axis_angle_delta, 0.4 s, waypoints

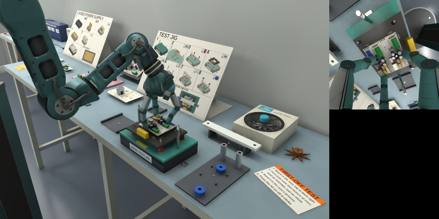R 375 174 108, -1 1 -100, -98 22 1, 67, tips 0 -31 152, 49 28 152, -33 19 153. Base. Camera 427 -644 567, -4 88 -46, 100 4 -1

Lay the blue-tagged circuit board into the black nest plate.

position: -0.1 0.0 -1.3; rotation: -0.54 -0.77 -0.33 0.8; gripper: 5.3; thumb: 0.0 0.5 -0.1; index: -0.6 -0.4 0.0; middle: 0.6 -0.4 -0.2
base: 0.0 0.0 0.0
